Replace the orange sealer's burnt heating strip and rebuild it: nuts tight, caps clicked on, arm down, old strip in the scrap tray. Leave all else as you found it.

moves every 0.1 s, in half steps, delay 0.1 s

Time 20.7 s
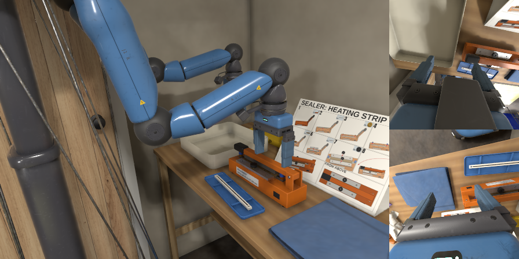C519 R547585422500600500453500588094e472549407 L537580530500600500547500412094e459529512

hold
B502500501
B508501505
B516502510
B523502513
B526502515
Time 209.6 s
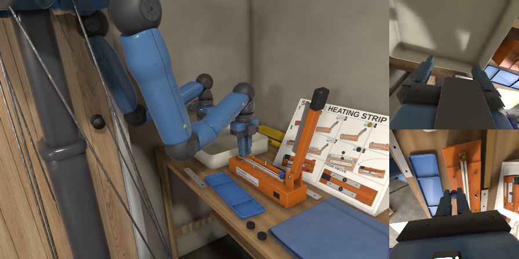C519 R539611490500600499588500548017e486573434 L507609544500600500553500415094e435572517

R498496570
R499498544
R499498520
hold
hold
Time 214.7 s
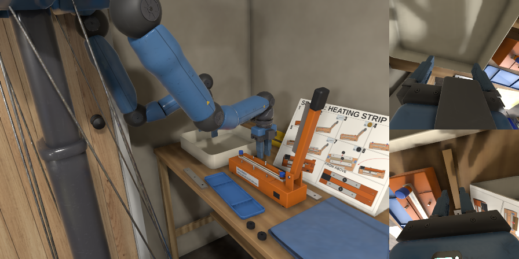C519 R562626509500600500588500548028e506560453 L507609544500600500553500415094e435572517

hold
hold
hold
R500508500
R500518500
R500530500
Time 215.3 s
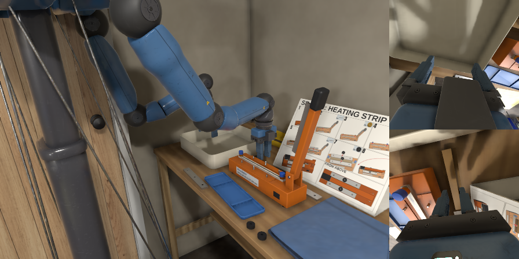C519 R562627509500600500588500548028e506560453 L507609544500600500553500415094e435572517

R500538500
R500538500
R500530500
R500518500
R500510500
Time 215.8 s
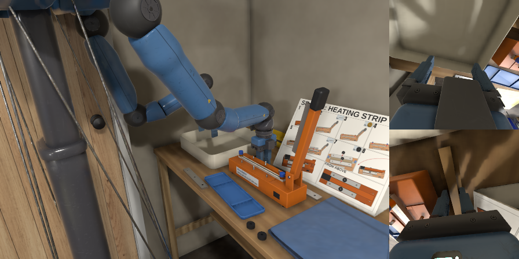C519 R562637509500600500588500548028e507559454 L507609544500600500553500415094e435572517

hold
hold
R500500500500500500472
hold
hold
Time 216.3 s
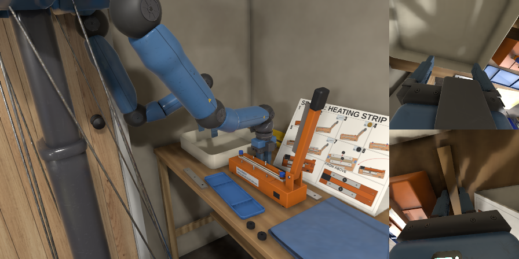C519 R562638509500600500588500548028e508558455 L507609544500600500553500415094e435572517

hold
hold
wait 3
R498492501
R498486501
R499484498
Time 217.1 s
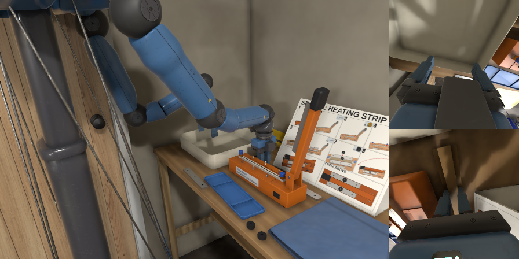C519 R562638509500600500588500548020e507558455 L507609544500600500553500415094e435572517

R499478498
R499462498
R499444498
R498426494
R495420489
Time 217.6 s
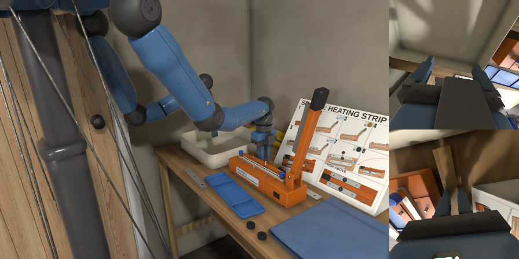C519 R562629509500600500588500548020e506560453 L507609544500600500553500415094e435572517

R490430476
R485448459
R479472437
R472490421
R470500415
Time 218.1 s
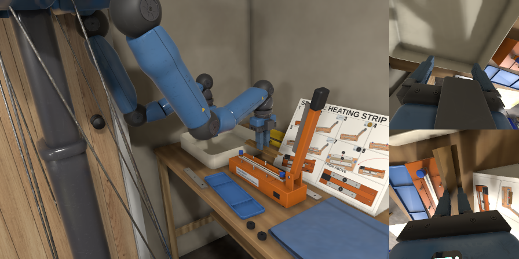C519 R559612500500600500588500548020e501565446 L507609544500600500553500415094e435572517

R472502421
R478502440
R487500462
R493500483
hold
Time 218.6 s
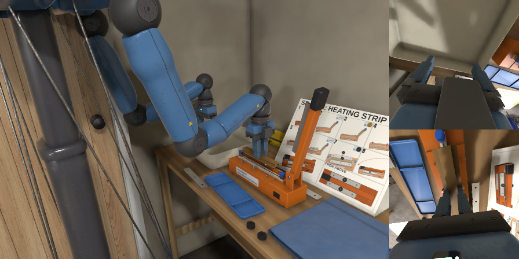C519 R552612482500600500588500548020e491572434 L507609543500600500553500415094e435572517

R500500500
hold
hold
R500506500
R500514500
R499524498
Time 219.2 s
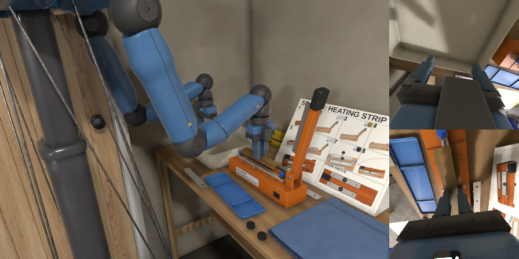C519 R552613482500600500588500548020e491572433 L507609544500600500553500415094e435572517

R499530498
R500526500
R500518500
R500512500
R500508500
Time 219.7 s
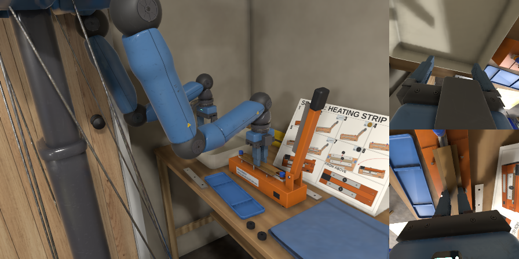C519 R552620481500600500588500548020e490572433 L507609544500600500553500415094e435572517

R498504501
R496502500
R497502499
R500502500
R500504500
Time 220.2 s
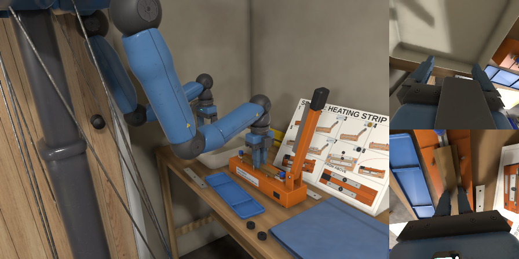C519 R552621482500600500588500548020e489572432 L507609544500600500553500415094e435572517

R500504500
hold
R501502497
hold
R500502500
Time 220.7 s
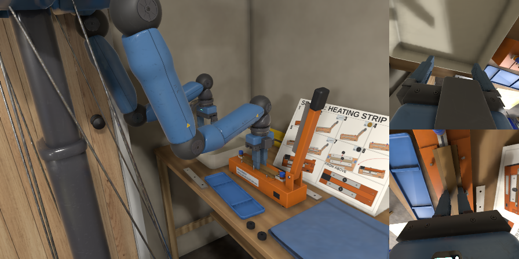C519 R552622482499600500588500548020e490572432 L507609544500600500553500415094e435572517

R499502503
R500502500
hold
hold
R500502500500500500515
R500502500500500500508
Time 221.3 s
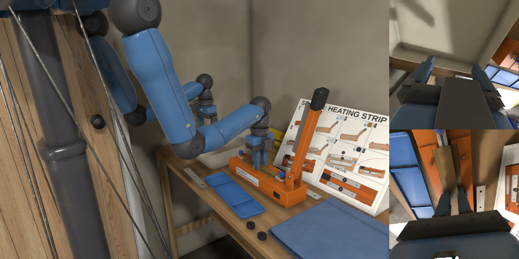C519 R552623481500600500588500548020e489572432 L507609544500600500553500415094e435572517

hold
hold
R498500501
R498492501
R500484500
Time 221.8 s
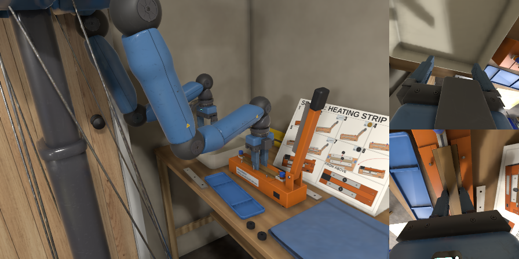C519 R552623481500600500588500548028e489572432 L507609544500600500553500415094e435572517

R500480500
R501478497500500500509
R513470495498500501500
R527464487497500503500
R553472476498500505500
